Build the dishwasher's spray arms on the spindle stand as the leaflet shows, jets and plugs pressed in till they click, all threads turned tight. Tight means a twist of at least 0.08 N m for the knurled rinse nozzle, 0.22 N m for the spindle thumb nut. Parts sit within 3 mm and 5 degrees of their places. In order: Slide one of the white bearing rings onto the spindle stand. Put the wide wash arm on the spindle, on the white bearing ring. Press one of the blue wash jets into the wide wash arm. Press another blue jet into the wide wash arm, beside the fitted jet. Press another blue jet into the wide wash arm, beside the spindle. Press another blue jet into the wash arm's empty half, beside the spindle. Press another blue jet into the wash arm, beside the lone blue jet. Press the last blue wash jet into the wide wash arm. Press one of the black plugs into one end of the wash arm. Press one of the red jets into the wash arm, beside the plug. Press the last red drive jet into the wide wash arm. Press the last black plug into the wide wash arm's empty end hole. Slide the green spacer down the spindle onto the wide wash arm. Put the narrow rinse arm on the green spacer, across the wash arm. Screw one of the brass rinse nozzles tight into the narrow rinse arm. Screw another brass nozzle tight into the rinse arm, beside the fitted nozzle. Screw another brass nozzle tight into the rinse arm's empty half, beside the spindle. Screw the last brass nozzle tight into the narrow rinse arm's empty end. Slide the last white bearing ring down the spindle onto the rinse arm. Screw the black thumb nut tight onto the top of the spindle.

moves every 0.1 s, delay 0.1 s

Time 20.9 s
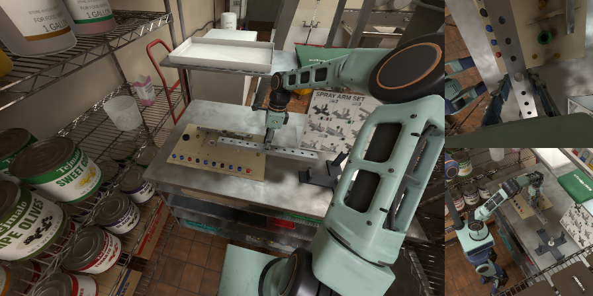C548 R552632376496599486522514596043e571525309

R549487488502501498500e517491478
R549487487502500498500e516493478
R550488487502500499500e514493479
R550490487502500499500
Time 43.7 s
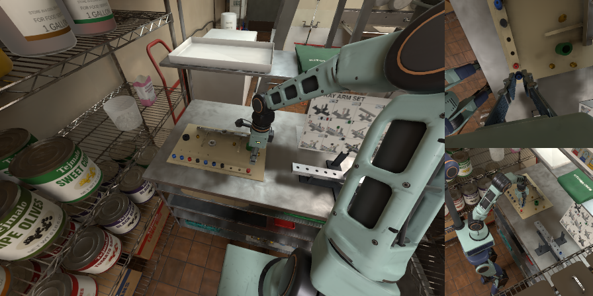C548 R537637362500600501523499597017e562513299

R551491491
R551491492
R551490492
R552490491
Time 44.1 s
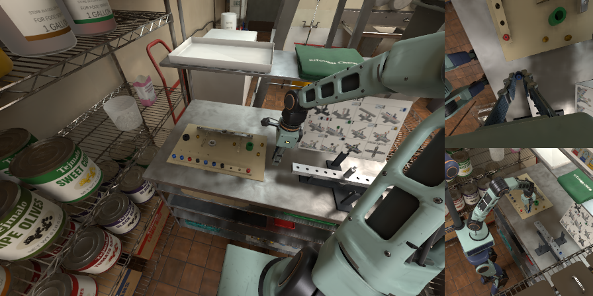C548 R559633358500600500523500597017e569510289

R551491491
R550491491
R551490492e516502486
R551490492e517504487
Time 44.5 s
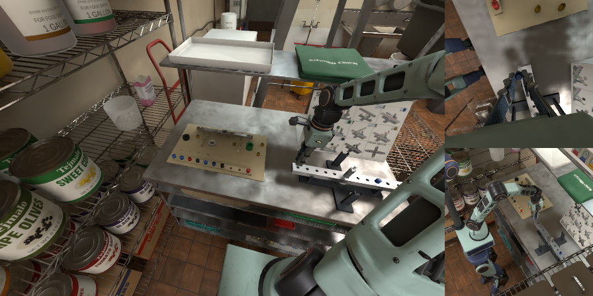C548 R582628354499600500523500597017e575509282

R551491492
R550491492
R551490491
R552490491
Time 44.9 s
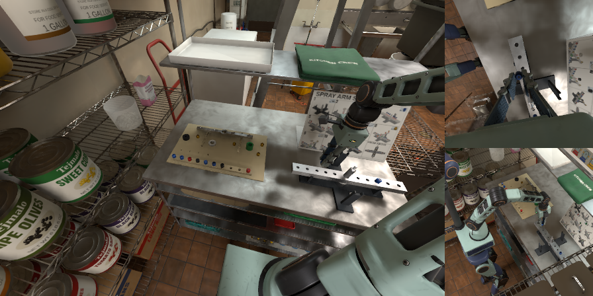C548 R605624350499600500523500597017e582511277

R551491492
R552491492
R551494491
R547506492
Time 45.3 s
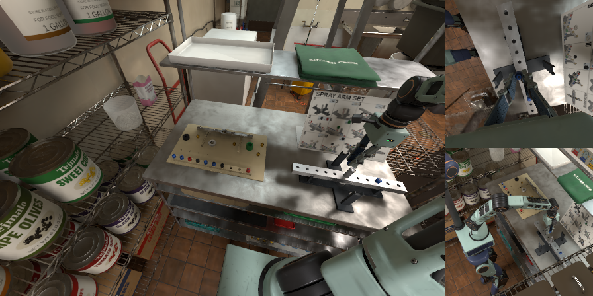C548 R627620346499600500523500597017e590515274

R544520493500501499500
R538531494
R531535495e524524502
R521529497e518519501
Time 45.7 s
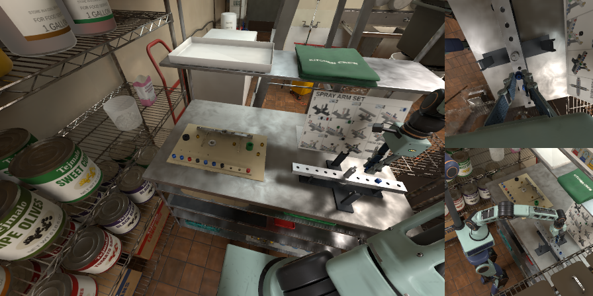C548 R645629343499600500524501597017e600524275

R513519499
R505508500
R501502500
hold
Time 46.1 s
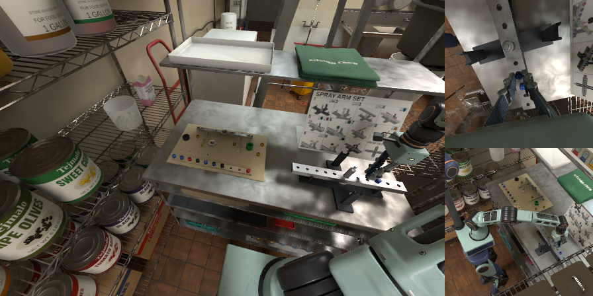C548 R650637342500600500524500597017e606530276

hold
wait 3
R505504498
R508507497
R506509498
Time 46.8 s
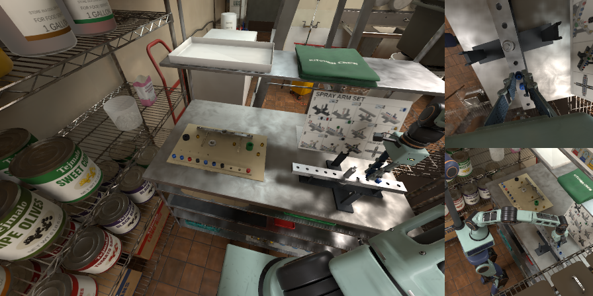C548 R651637342500600500524500597017e606531276

R502508499
R500507500
R500506500
R500504500
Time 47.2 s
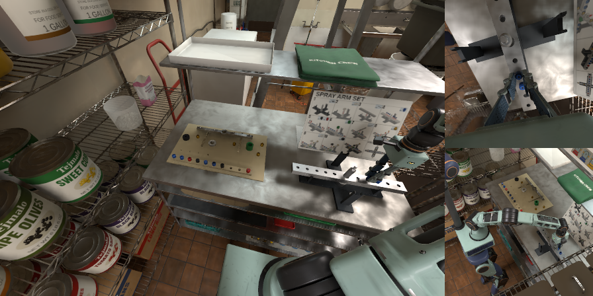C548 R653641341500600500524500597017e608533276

hold
hold
R500503500
R500507500
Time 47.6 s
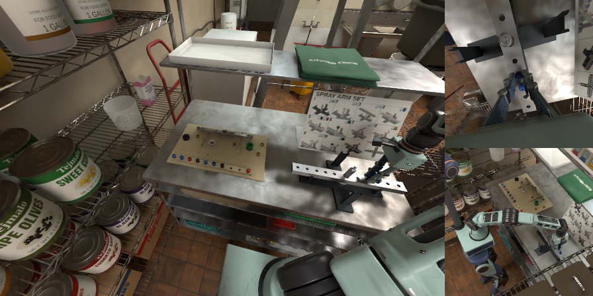C548 R653642341500600500524500597017e608533276

R500509500
R500511500
R500511500
hold
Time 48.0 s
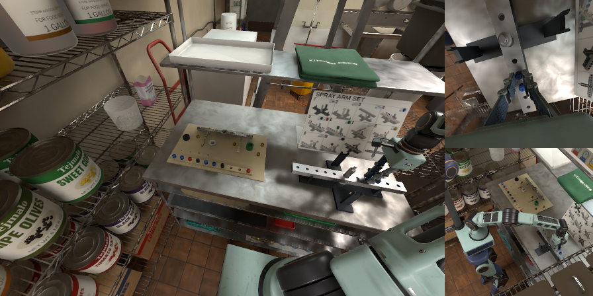C548 R653642342500600501524499597017e609533277

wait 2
R499508500
R499504500
R499500500
R499497500
R500496500
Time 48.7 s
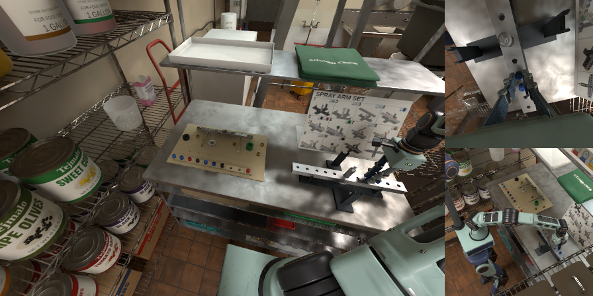C548 R653642341500600500524500597017e608533276

hold
hold
hold
hold
R500499500500500500510
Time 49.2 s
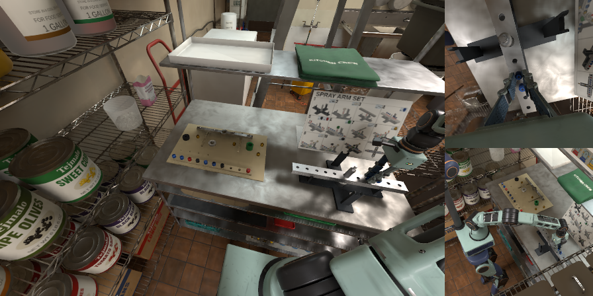C548 R653642341500600500524500597017e608533276

hold
hold
hold
hold
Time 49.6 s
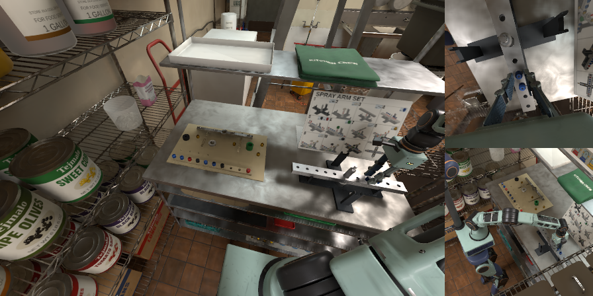C548 R653641341500600500524500597028e608533276

hold
R495487501500500501506
R488474502
R476467504
R465467506
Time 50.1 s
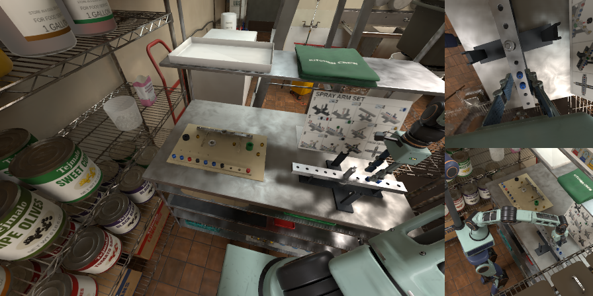C548 R649634342500600500524500597034e605530275

R457471508
R453479508
R450491509
R449502509
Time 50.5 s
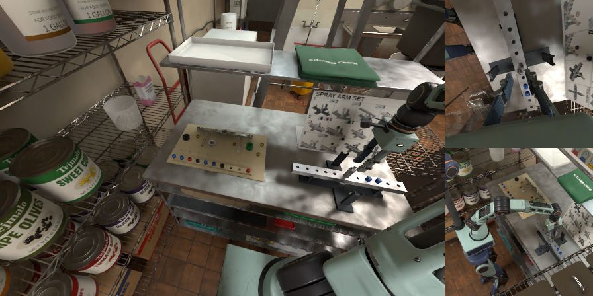C548 R630623346500600501524499597034e594518274

R448507510
R448508510e485492506
R448508509e486493506
R448508509e485494508
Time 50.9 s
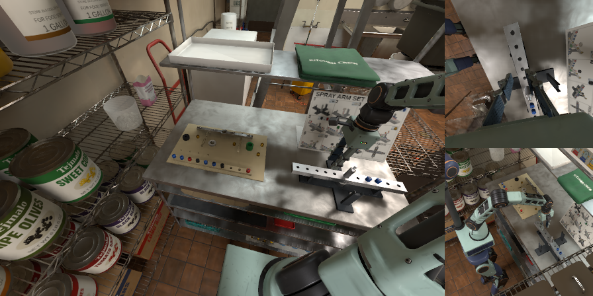C548 R607626350500600500524500597034e585513276

R449507509
R448508509
R448508509
R448508509
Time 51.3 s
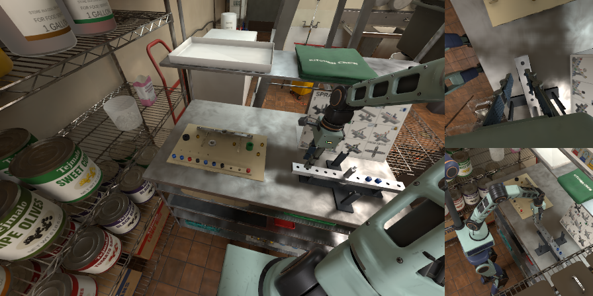C548 R584629354500600500524500597034e578510280

R449508509
R448508509
R449508510
R448508509
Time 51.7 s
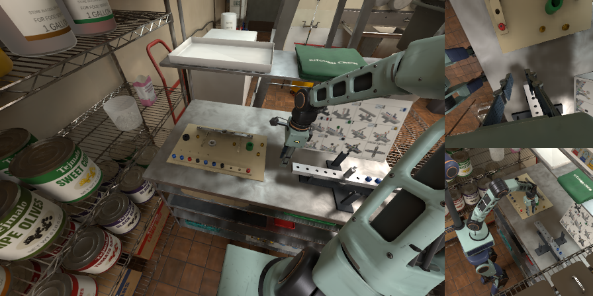C548 R561632358500600500524500597034e571510287

R449508509
R448508509
R448508510e486509522
R448508510
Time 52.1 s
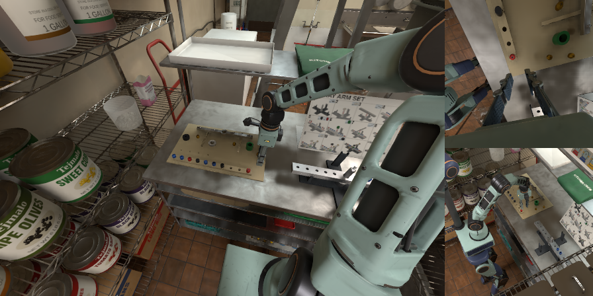C548 R538636362500600500524500597034e564512296

R449508510
R449508509
R448508509
R448507509
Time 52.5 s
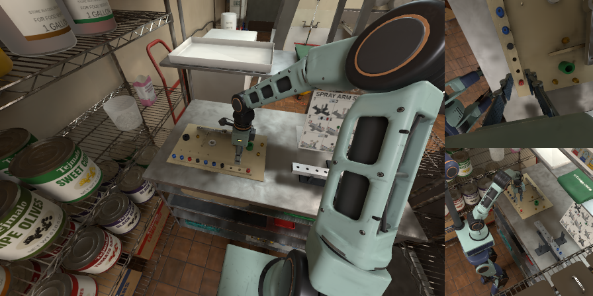C548 R516640367500600500524500597034e555516306

R449507509
R454507508
R464506506500499501500
R477504504
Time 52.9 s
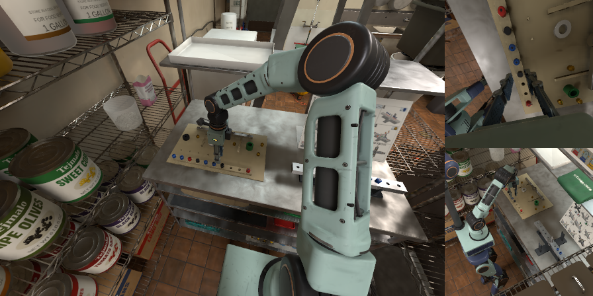C548 R495643370500600500524500597034e544522315

R490501502
R497500500501500500500
hold
hold
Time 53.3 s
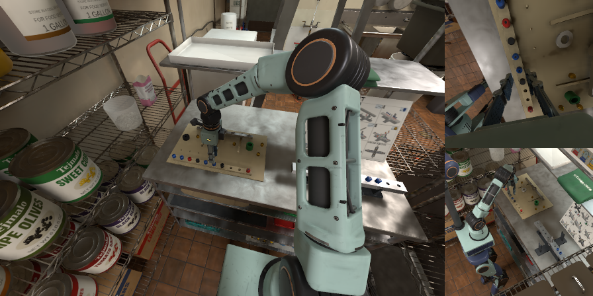C548 R490644371500600500523500597034e540525318

hold
R501508501
R501516502
R500522502
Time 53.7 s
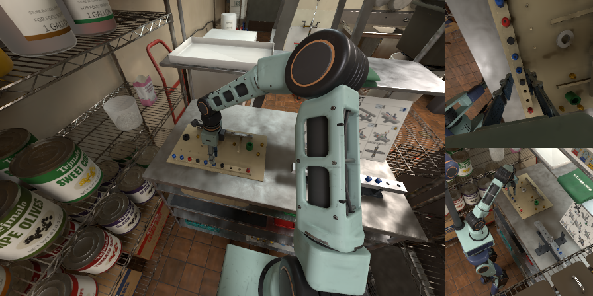C548 R491646371500600500523500597034e540525318

R500522501
R500517500
R500511500
R500505500
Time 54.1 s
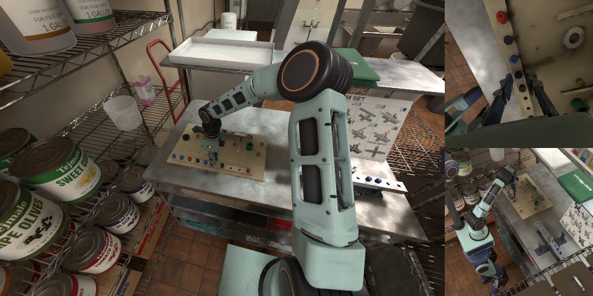C548 R491654371500600500523500597034e539529322

hold
hold
R500500500
R500500500500500500466
hold
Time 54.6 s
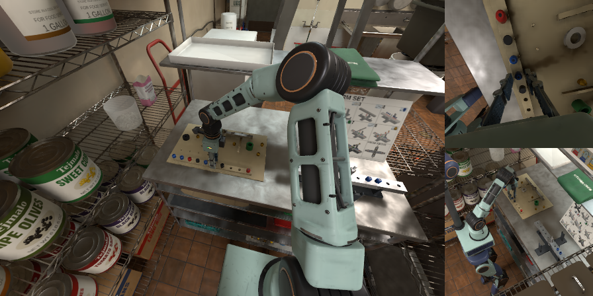C548 R491655371500600500523500597034e539530322

hold
hold
hold
hold
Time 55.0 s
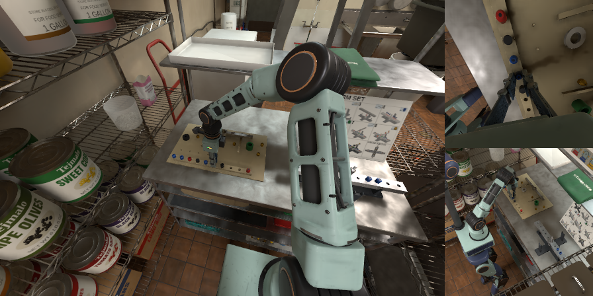C548 R491655371500600500523500597018e539530322

hold
hold
R500486500e506495496
R504473499
R519474497
